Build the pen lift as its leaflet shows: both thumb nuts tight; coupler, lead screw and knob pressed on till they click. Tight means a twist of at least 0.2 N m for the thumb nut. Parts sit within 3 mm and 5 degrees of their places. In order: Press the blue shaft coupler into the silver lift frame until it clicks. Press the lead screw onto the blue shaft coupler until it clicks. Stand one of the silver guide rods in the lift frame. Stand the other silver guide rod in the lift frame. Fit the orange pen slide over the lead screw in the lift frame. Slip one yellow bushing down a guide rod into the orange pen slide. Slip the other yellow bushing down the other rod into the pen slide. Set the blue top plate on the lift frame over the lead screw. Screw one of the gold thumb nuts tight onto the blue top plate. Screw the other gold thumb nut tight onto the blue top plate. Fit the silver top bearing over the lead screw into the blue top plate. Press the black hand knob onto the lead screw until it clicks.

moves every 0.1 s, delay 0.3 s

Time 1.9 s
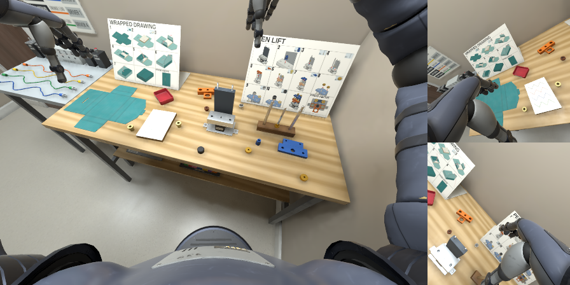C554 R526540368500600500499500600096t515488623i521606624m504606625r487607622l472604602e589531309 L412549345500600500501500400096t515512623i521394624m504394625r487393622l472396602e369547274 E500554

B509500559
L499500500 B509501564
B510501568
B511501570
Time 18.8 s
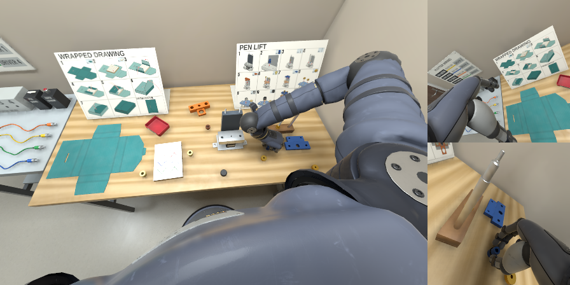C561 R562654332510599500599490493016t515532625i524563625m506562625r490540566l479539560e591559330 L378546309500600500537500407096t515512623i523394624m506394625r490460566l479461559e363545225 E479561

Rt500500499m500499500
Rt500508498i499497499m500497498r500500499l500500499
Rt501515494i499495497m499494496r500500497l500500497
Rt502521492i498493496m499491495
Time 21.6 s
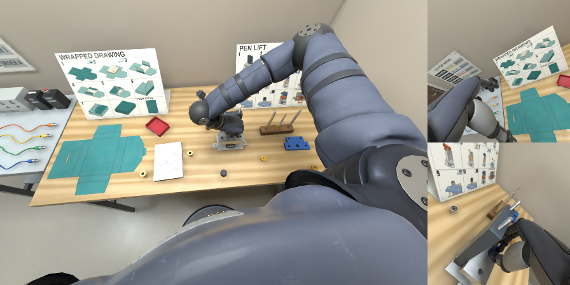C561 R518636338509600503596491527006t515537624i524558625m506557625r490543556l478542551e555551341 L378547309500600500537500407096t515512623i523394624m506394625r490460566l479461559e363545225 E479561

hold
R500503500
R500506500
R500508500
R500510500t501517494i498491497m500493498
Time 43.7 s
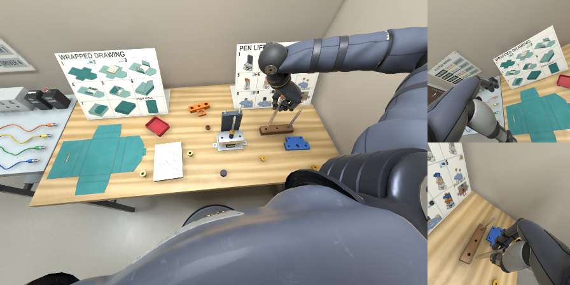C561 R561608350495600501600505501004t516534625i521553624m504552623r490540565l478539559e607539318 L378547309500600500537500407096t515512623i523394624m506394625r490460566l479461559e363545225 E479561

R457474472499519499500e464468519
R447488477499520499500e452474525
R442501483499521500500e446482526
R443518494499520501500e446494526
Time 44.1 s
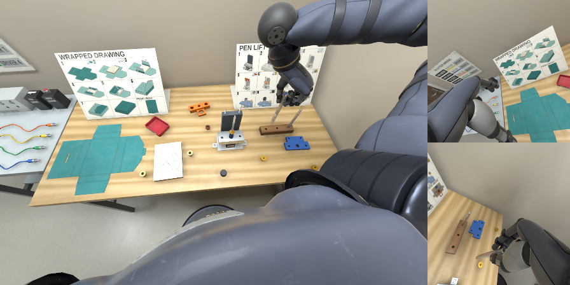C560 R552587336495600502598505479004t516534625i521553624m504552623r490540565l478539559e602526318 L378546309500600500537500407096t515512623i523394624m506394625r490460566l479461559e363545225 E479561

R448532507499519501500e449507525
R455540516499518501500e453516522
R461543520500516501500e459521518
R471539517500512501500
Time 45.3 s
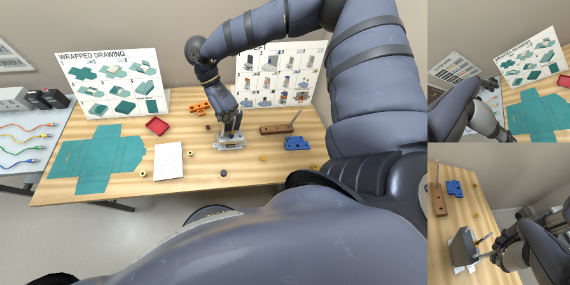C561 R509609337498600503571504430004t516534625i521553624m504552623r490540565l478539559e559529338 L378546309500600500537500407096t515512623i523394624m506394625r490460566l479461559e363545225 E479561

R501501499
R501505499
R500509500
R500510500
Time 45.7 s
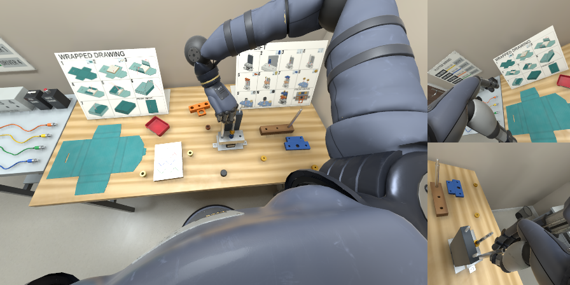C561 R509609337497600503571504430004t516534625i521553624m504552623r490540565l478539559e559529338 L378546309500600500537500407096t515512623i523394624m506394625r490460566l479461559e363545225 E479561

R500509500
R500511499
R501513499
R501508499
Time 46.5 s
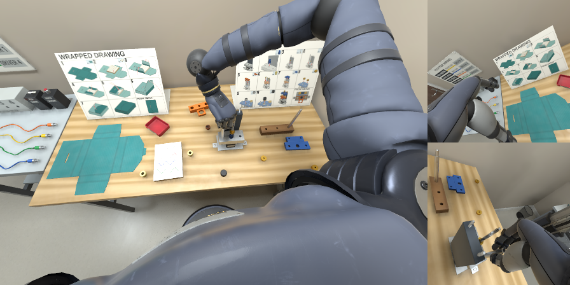C561 R509617337497600503571504430004t516534625i521553624m504552622r490540565l478539559e558533339 L378546309500600500537500407096t515512623i523394624m506394625r490460566l479461559e363545225 E479561

Rt500503500i500499500m500499500
Rt501500500i501502501m500502501
Rt500499500i501503501m500503501
R500498500t500497499i500504500m500504500
R500486500t500496500i500505500m500505500
R502472501t500494499i501510500m500510501
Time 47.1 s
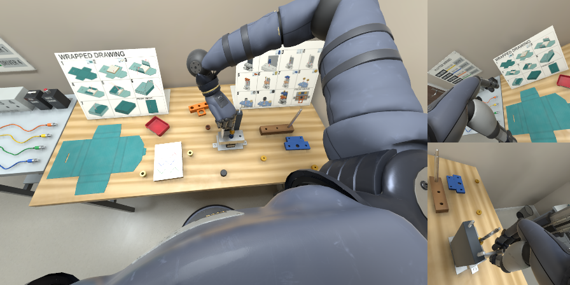C561 R509617337497600503571504430006t516532626i521553624m504552623r490540565l478539559e558533340 L378546309500600500537500407096t515512623i523394624m506394625r490460566l479461559e363545225 E479561

R509464502500498500500m501510502r500500501e513479493
R519465504500497500500t499498500i502507501e521479491
R536477510500495500500t499500500m502504501
R550492514499494500500
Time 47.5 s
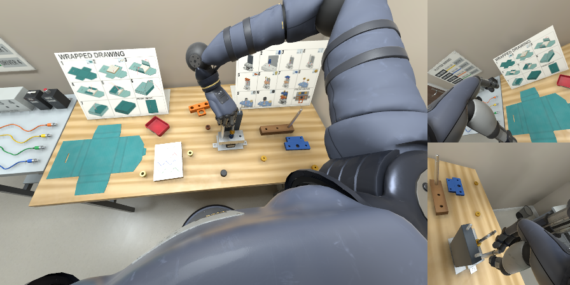C561 R509613337497600503571504430014t516529625i521558625m504557623r490540565l478539559e560530338 L378547309500600500537500407096t515512623i523394624m506394625r490460566l479461559e363545225 E479561

R557499515499493500500
R558500515500493500500
R556500515501493499500e541504481
R556501515500493499500e539505479
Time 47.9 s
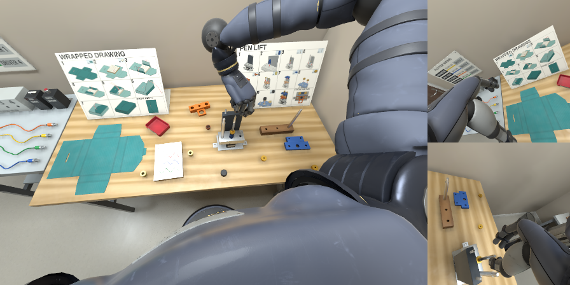C560 R524601341496600503576505435025t515526625i523567626m506566625r490540566l478539559e574525334 L378547309500600500537500407096t515512623i523394624m506394625r490460566l479461559e363545225 E479561

R556501515500493499500e538509477
R557503515500493499500e536512476
R557507516500493499500e533514476
R555512516501493499500e529517477
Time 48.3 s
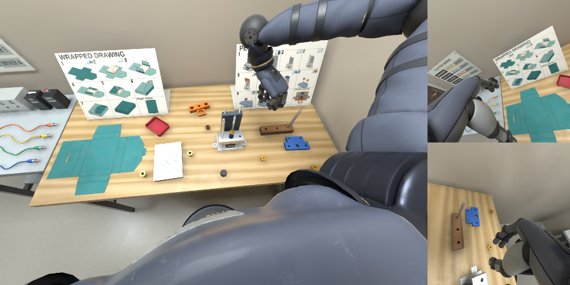C561 R549601348496600502582505444025t515526624i523567626m506567625r490540566l478539559e594527325 L378547309500600500537500407096t515512623i523394624m506394625r490460566l479461559e363545225 E479561

R552519515501493499500e525522479
R548524513500494499500e520522482
R537525510500496499500e513519488
R523522506501497499500e507513493
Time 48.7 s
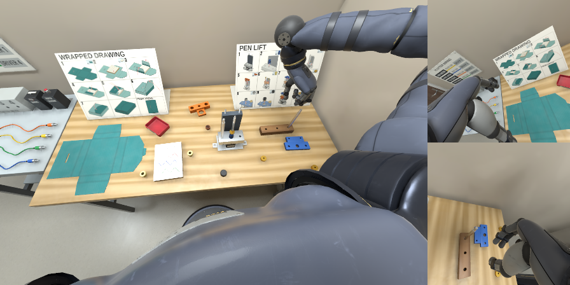C561 R574604354495600502588505453025t515526624i523567626m507567625r490540566l478539559e609534314 L378547309500600500537500407096t515512623i523394624m506394625r490460566l479461559e363545225 E479561

R511513503e503507497
hold
R500500500
hold
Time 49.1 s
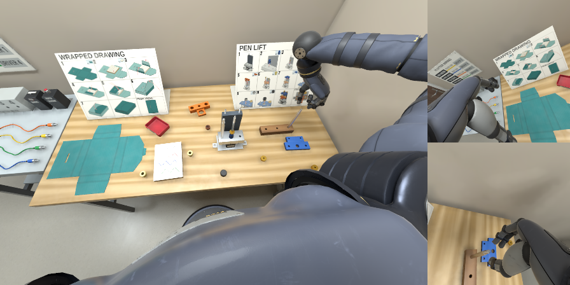C561 R590614359495600501591505459025t515526624i523567626m507567625r490540566l478539559e615542309 L378546309500600500537500407096t515512623i523394624m506394625r490460566l479461559e363545225 E479561

R500502500
R499510500
R499518500501500500500e498508504
R499520500
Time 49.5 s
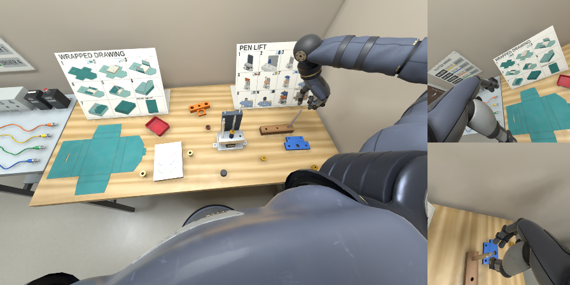C561 R591615359496600501591504459025t515526624i523567626m507567625r490540566l478539559e616543308 L378546309500600500537500407096t515512623i523394624m506394625r490460566l479461559e363545225 E479561

R500519500
R500518500
R500516500
R500509500
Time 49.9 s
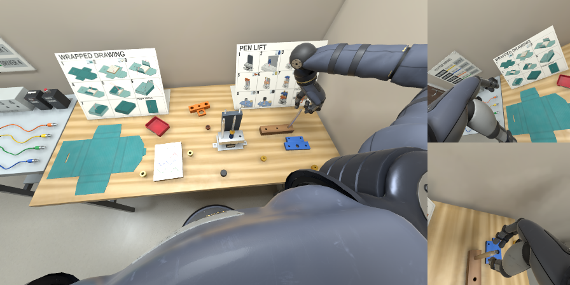C561 R591622359496600502591505459025t515526624i523567626m507567625r490540566l478539559e615545310 L378547309500600500537500407096t515512623i523394624m506394625r490460566l479461559e363545225 E479561

hold
hold
hold
R500500500
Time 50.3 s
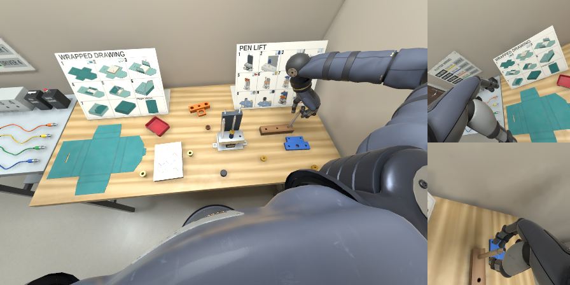C561 R591628359496600502591504459025t515526624i523567626m507567625r490540566l478539559e613546311 L378547309500600500537500407096t515512623i523394624m506394625r490460566l479461559e363545225 E479561

Rt500505500i499497500m498497500
hold
Rt500506500i499497500m499497500
Rt501506500i499497500m499496500
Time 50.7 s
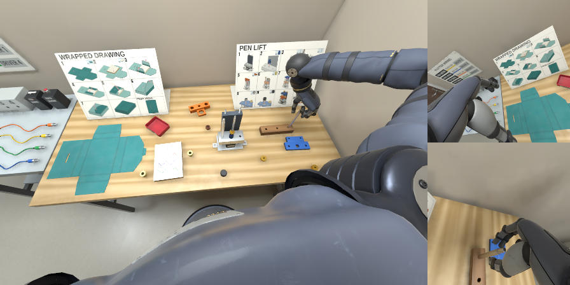C561 R591628359496600502591505459025t515527624i523567626m506567625r490540566l478539559e613546311 L378547309500600500537500407096t515512623i523394624m506394625r490460566l479461559e363545225 E479561

Rt501505500i499497500m499496500
Ri499497500m499496500
Ri500496499m500495499
Ri500495499m500495499
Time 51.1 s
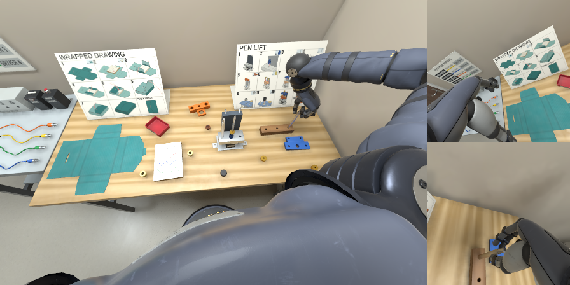C561 R591628359496600502591505459013t515534625i522562626m504562625r490540566l478539559e613546311 L378547309500600500537500407096t515512623i523394624m506394625r490460566l479461559e363545225 E479561

Ri500495499m500495498
Rt500501500i499496499m500495498
Rt500502499i499495498m501494497
Rt499504499i499495498m501494497
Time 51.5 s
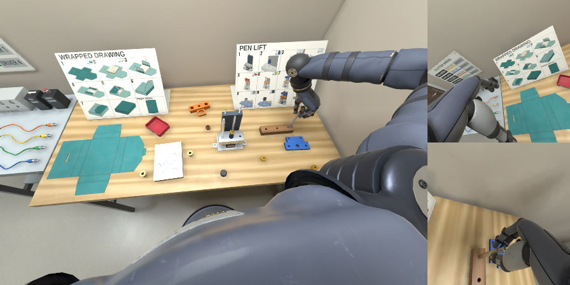C561 R591628359496600502591505459007t516536625i522557625m504557624r490540566l478539559e613546311 L378547309500600500537500407096t515512623i523394624m506394625r490460566l479461559e363545225 E479561

Rt499506498m501494497
R500494500t499508498i500497500
R500485499t499511497
R492479497t499511497
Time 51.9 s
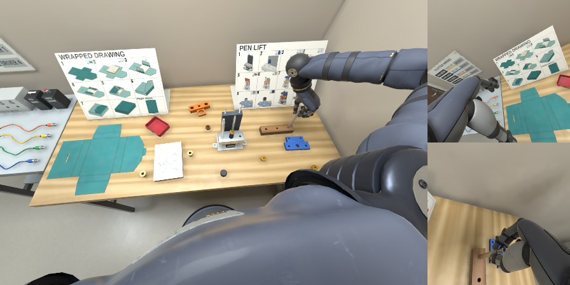C561 R591628359496600502591505459005t516534625i521554624m504553623r490540566l478539559e613546311 L378547309500600500537500407096t515512623i523394624m506394625r490460566l479461559e363545225 E479561

R478478493
R463480489
R451485485
R445488483
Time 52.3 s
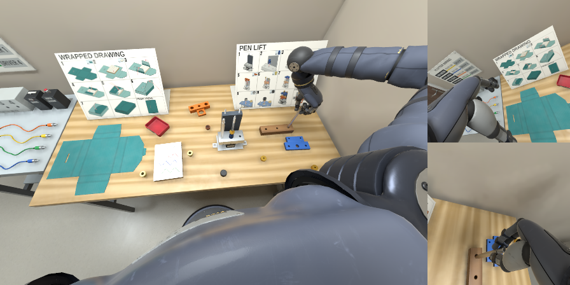C561 R588622358496600502591505459004t516535625i521555625m505554623r490540566l478539559e614545310 L378547309500600500537500407096t515512623i523394624m506394625r490460566l479461559e363545225 E479561

R444488482
R444488482499501500500e468489527
R444488482e463487527
R444488483
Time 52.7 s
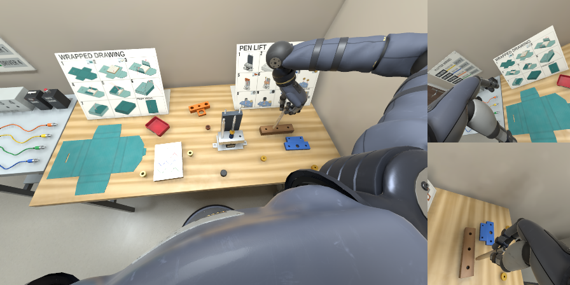C561 R569616352496600503591505460004t516535625i521555625m505554623r490540566l478539559e608543317 L378547309500600500537500407096t515512623i523394624m506394625r490460566l479461559e363545225 E479561

R445488483
R452492485e458487519
R465499489e466486513
R480503493e480494507
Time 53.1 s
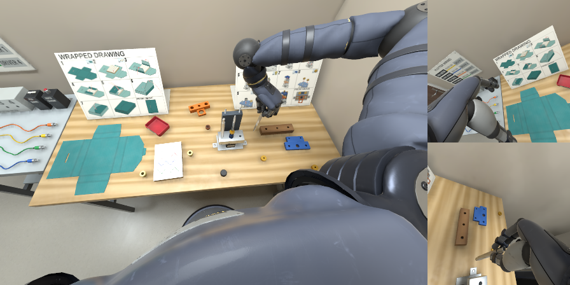C561 R545610344497600502591504459004t516535625i521555625m505554623r490540566l478539559e592538329 L378546309500600500537500407096t515512623i523394624m506394625r490460566l479461559e363545225 E479561

R493502497
hold
hold
R500500500
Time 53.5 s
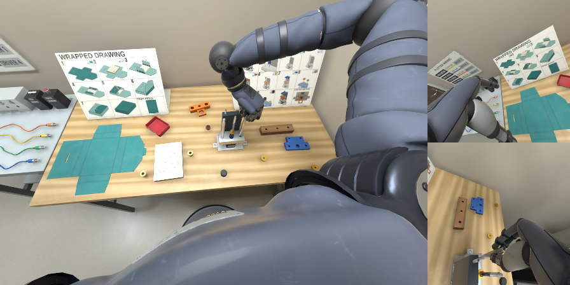C561 R529609339497600502591504459004t516535625i521555625m505554623r490540566l478539559e578534335 L378547309500600500537500407096t515512623i523394624m506394625r490460566l479461559e363545225 E479561

R500500500
R502501499
R504501499
R503501500
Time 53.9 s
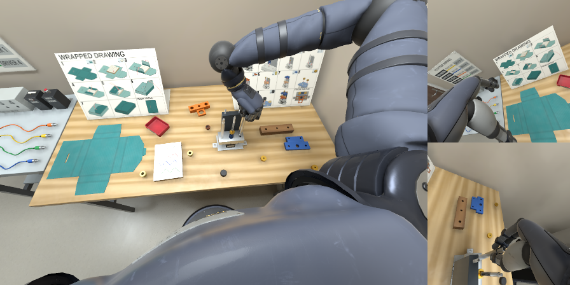C561 R529609339496600502591504459004t516535625i521555625m505554623r490540566l478539559e578534335 L378547309500600500537500407096t515512623i523394624m506394625r490460566l479461559e363545225 E479561

R501503500
R499506500
R499508500
R500508500
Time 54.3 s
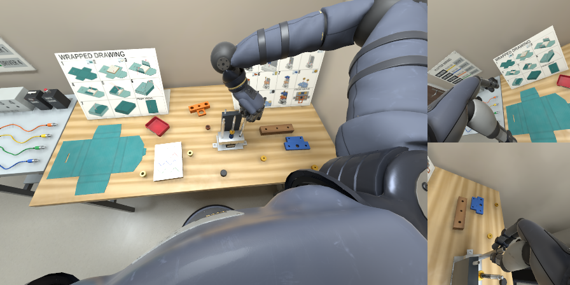C561 R530610339496600502591504459004t516535625i521555625m505554623r490540566l478539559e578534335 L378547309500600500537500407096t515512623i523394624m506394625r490460566l479461559e363545225 E479561

R499509500
R498513500
R498511500
R498505500
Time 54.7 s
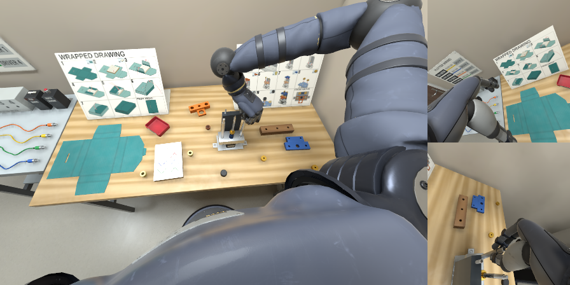C561 R529614339496600502591504459004t516535625i521555625m505554623r490540566l478539559e578536335 L378547309500600500537500407096t515512623i523394624m506394625r490460566l479461559e363545225 E479561

hold
hold
hold
Rt499501500i500498499m500497499
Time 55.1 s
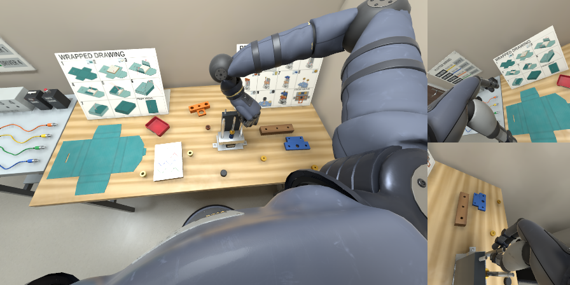C561 R528617339496600502591504459004t516535625i521555625m505554623r490540566l478539559e576538336 L378547309500600500537500407096t515512623i523394624m506394625r490460566l479461559e363545225 E479561

Rt500499500i500499500m500500501
Rt500499500i500502500m500502500
R501498500t500498499i500504500m500504500
R501486500t500497500i500505500m500505500
R498473502t500493500i500509501m500509501
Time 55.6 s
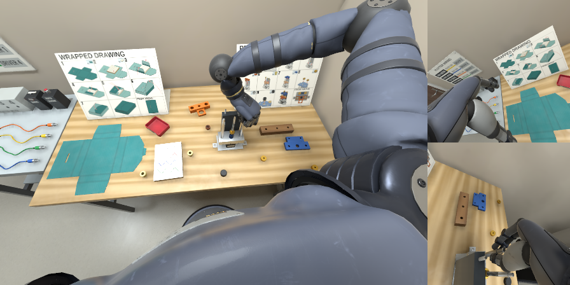C561 R528617339496600502591504459005t516534625i521554625m505553623r490540566l478539559e576538336 L378547309500600500537500407096t515512623i523394624m506394625r490460566l479461559e363545225 E479561

R487470512501495499500t500486500i501516501m500517502
R476474524502490498500t499481499i501521500m501522501e470477504
R466483534502486497500i502516500e455477506
R460491540503483497500t499492500m501508500e451489507
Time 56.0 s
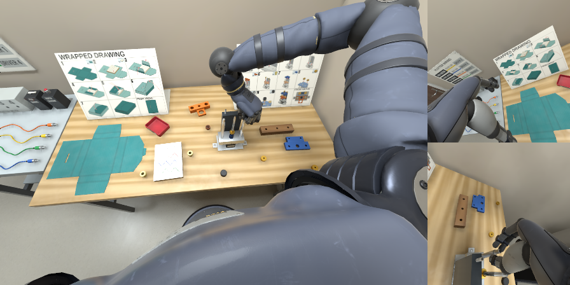C561 R528611339496600502591504459015t516530625i521561625m505560624r490540566l478539559e577535335 L378547309500600500537500407096t515512623i523394624m506394625r490460566l479461559e363545225 E479561

R458497542504482498500e452496505
R459501542504482498500m501501500e454502503
R461506540505482498500
R462513538505482499500
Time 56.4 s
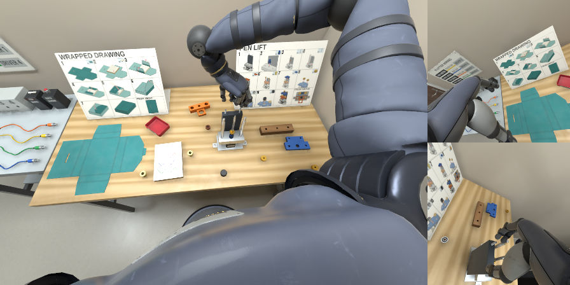C561 R515603354499600505598502478054t515512624i523581626m505581625r490540566l478539559e560528338 L378547309500600500537500407096t515512623i523394624m506394625r490460566l479461559e363545225 E479561

R468529532504484500500
R475544525504486500500
R482553520504488500500
R485556517504490500500e480542499
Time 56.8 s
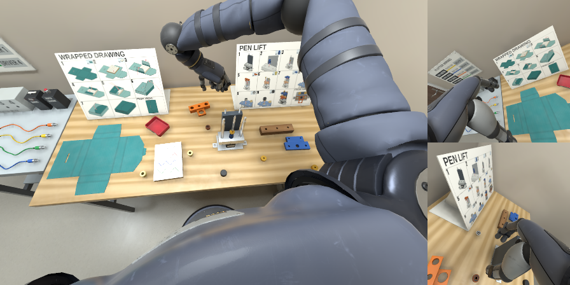C561 R497605372500599510600499505055t515512625i523582626m506582625r490540566l478539559e540531339 L378547309500600500537500407096t515512623i523394624m506394625r490460566l479461559e363545225 E479561

R486557515503490500500e482549497
R487555514503491500500e483550494
R491547510503493500500
R495536505502496501500
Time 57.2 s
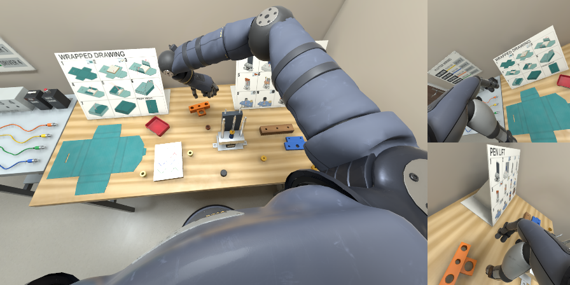C561 R487626382499599514597498523055t515512625i523582626m506582625r490540566l478539559e528546338 L378547309500600500537500407096t515512623i523394624m506394625r490460566l479461559e363545225 E479561

R498520502501498501500
hold
hold
hold
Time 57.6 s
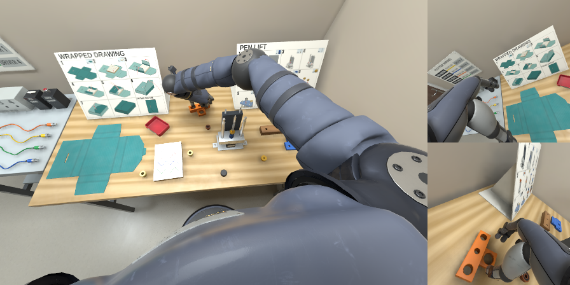C561 R483646386498599517594497533055t515512625i523582626m506582625r490540566l478539559e522563335 L378546309500600500537500407096t515512623i523394624m506394625r490460566l479461559e363545225 E479561

R501510500
R501519499
R500521498
R500517500
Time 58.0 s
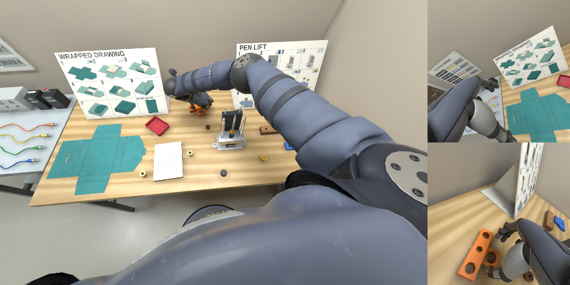C561 R483648386497598517594497534055t515512625i523582626m506582625r490540566l478539559e521564335 L378546309500600500537500407096t515512623i523394624m506394625r490460566l479461559e363545225 E479561

R501510500
R500503500501499500500
R500500500
R500500500500500500500
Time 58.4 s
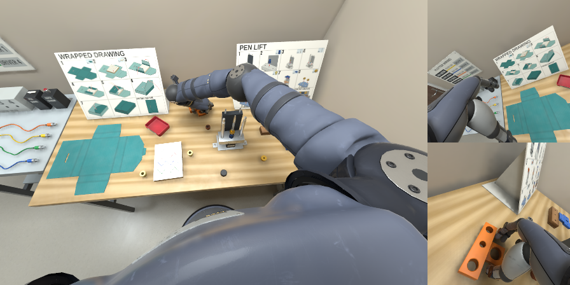C561 R483656386497598517594497534055t515512625i523582626m506582625r490540566l478539559e519570333 L378546309500600500537500407096t515512623i523394624m506394625r490460566l479461559e363545225 E479561

hold
hold
Rt500499500i498494500m498493501
Rt501501500i498494501m497495502
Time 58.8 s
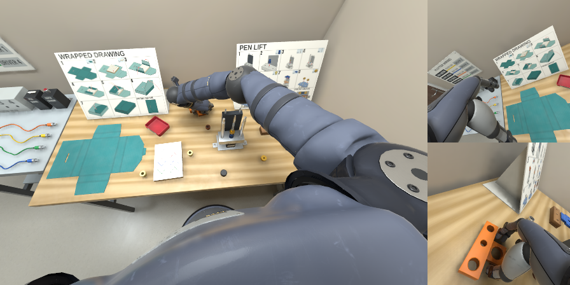C561 R483657386497598518594497534055t515512625i523582626m506582625r490540566l478539559e519570332 L378546309500600500537500407096t515512623i523394624m506394625r490460566l479461559e363545225 E479561

Rt502509500i499494501m498494502
Ri500493500m498494501
Ri500491500m498493501
R500501499i499491499m498492500
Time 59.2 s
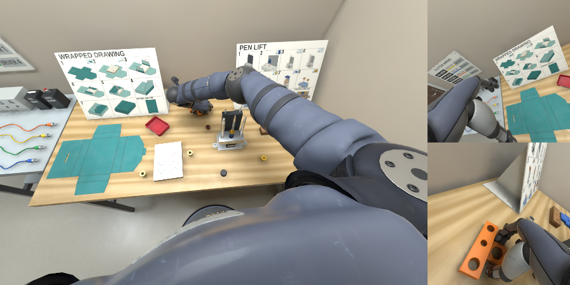C561 R483657386497598518594497534050t515512625i522577626m504577626r490540566l478539559e519570332 L378546309500600500537500407096t515512623i523394624m506394625r490460566l479461559e363545225 E479561

Rt500505499i499491499m500492499
Rt500509498i499491498
Rt501513498m500496500
Rt501517497i500493499m500498500
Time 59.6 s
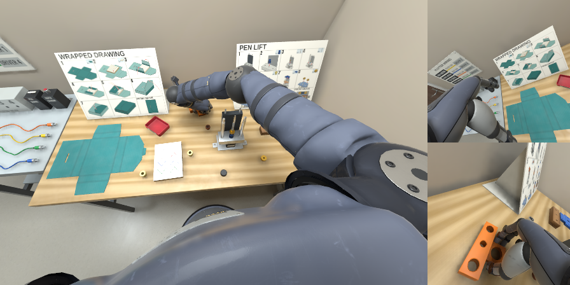C560 R483656386497598518594496534039t516517625i521570627m502571628r490540566l478539559e519570333 L378546309500600500537500407096t515512623i523394624m506394625r490460566l479461559e363545225 E479561

Rt501520496
Rt501522496
R501499500
R502488498
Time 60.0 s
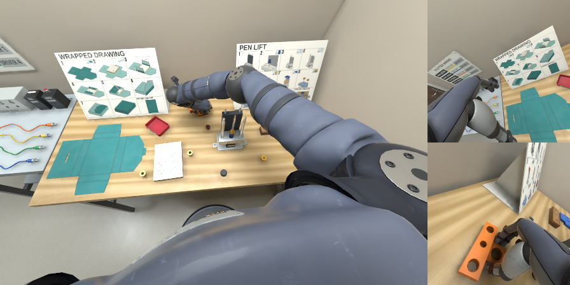C560 R483656386497598518594496534037t516518625i521570627m502570628r490540566l478539559e519570333 L378546309500600500537500407096t515512623i523394624m506394625r490460566l479461559e363545225 E479561

R504474495500501500500
R507460490501502500500t498500500
R510451484501503501500t496496500i500496499m501491498
R512447482500503501500t495491500i500498499m501492498
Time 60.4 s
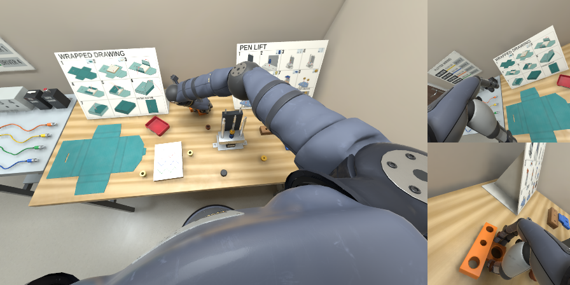C561 R483654386497598518594496535037t516521624i522572627m502573628r490540566l478539559e520568333 L378546309500600500537500407096t515512623i523394624m506394625r490460566l479461559e363545225 E479561

R512447482500503500500t496494500i500499500
R512448480500504500500t500499500m500498500
R514450477500504500500t501503500
R519456471501504500500t502505500
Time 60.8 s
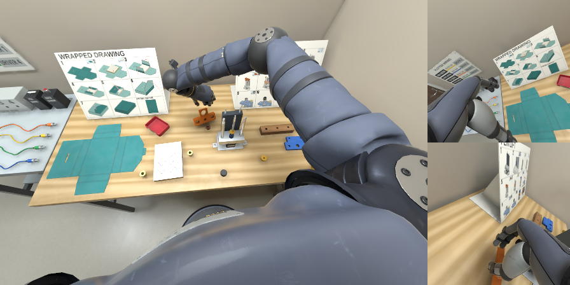C561 R488631379497598519595497531033t513518624i521563625m503568627r490540566l478539559e531552339 L378546309500600500537500407096t515512623i523394624m506394625r490460566l479461559e363545225 E479561

R523464465501505500500e522465497
R526472460501506500500e519463494
R528478456501506500500e518466492
R529482454500506499500e519475493
